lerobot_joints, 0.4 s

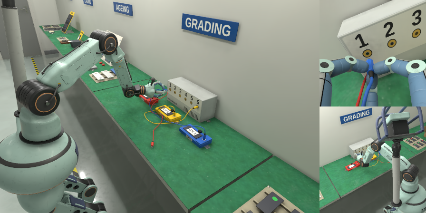R joints -20 51 100 34 -62 124, 678 133 94, 96 -17 -20, -26 -63 -73, 8, tips 0 -16 132, 9 4 132, -9 4 132. Torso joints 256. Base. Camera -28 -858 686, 48 72 -50, 84 -55 2
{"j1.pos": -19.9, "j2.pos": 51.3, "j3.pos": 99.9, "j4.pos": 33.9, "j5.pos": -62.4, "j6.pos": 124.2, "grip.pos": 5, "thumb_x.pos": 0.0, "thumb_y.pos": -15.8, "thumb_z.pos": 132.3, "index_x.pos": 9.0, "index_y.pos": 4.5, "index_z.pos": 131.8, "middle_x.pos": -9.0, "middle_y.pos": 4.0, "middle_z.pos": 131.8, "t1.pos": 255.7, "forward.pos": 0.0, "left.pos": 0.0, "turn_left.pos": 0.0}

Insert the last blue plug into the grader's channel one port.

{"j1.pos": -19.0, "j2.pos": 52.5, "j3.pos": 97.7, "j4.pos": 31.7, "j5.pos": -62.1, "j6.pos": 124.7, "grip.pos": 0, "thumb_x.pos": 0.0, "thumb_y.pos": -8.9, "thumb_z.pos": 127.9, "index_x.pos": -0.9, "index_y.pos": -0.3, "index_z.pos": 125.4, "middle_x.pos": 1.0, "middle_y.pos": -0.7, "middle_z.pos": 125.4, "t1.pos": 255.6, "forward.pos": 0.1, "left.pos": 0.0, "turn_left.pos": 0.0}
